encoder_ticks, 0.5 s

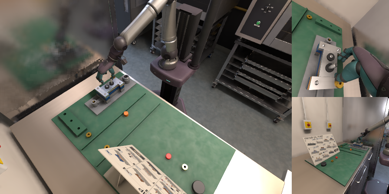R joints 70 10 52 116 -20 21 16, 488 -146 117, 1 1 -100, 94 -35 1, 43, tips 12 21 124, 24 79 125, 6 79 125, -10 41 66, -21 39 59. Torso joints 596. Base. Camera 849 449 817, -47 -38 -79, -65 76 2
2842,2156,2642,3367,1826,2292,2233,43,12,21,124,24,79,125,6,79,125,-10,41,66,-21,39,59,596,0,0,2048

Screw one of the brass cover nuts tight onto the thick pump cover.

2919,2165,2672,3371,1878,2289,2135,70,-4,-5,119,24,79,125,6,79,125,-10,40,66,-21,40,59,596,0,0,2049
